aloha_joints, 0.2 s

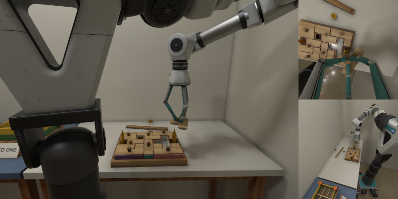R joints 53 106 -75 139 -101 70 -19, 214 -370 155, 1 -2 -100, -56 -83 1, 8, tips 0 -9 199, 9 5 199, -11 6 199. Torso joints 499. Base. Camera -301 -80 382, 93 -29 -24, -30 -95 -1
[0.924, 1.848, -1.303, 2.429, -1.770, 1.217, -0.328, 0.05, 0.000, -0.009, 0.199, 0.009, 0.005, 0.199, -0.011, 0.006, 0.199, 0.499, 0.000, 0.000, 0.000]

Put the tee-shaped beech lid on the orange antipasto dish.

[0.910, 1.616, -1.276, 2.424, -1.857, 1.312, -0.366, 0.04, 0.000, 0.006, 0.193, -0.012, -0.007, 0.190, 0.009, -0.005, 0.190, 0.499, 0.000, 0.000, 0.000]
